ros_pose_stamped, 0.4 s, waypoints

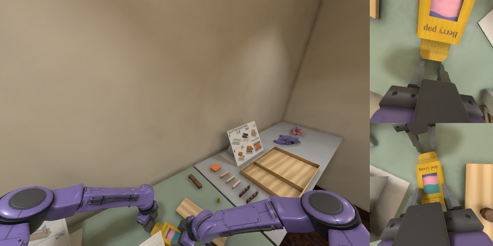R 447 46 911, 21 54 -82, 93 -36 0, 55. L 502 190 881, 0 0 -100, -93 37 0, 35. Base. Camera 142 3 1587, 92 3 -39, 4 -100 0
right_pose: {position: {x: 0.4466, y: 0.0465, z: 0.9114}, orientation: {x: -0.785, y: -0.540, z: -0.250, w: 0.173}}
right_gripper: {position: 0.0547}
left_pose: {position: {x: 0.5022, y: 0.1902, z: 0.8813}, orientation: {x: 0.562, y: -0.827, z: 0.001, w: 0.002}}
left_gripper: {position: 0.0346}
base: {forward: 0.0000, left: 0.0000, turn_left: 0.000}

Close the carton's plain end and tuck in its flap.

right_pose: {position: {x: 0.4468, y: 0.0464, z: 0.9073}, orientation: {x: -0.786, y: -0.541, z: -0.247, w: 0.171}}
left_pose: {position: {x: 0.4995, y: 0.1812, z: 0.8751}, orientation: {x: 0.562, y: -0.827, z: 0.007, w: 0.012}}
base: {forward: 0.0001, left: 0.0000, turn_left: 0.000}
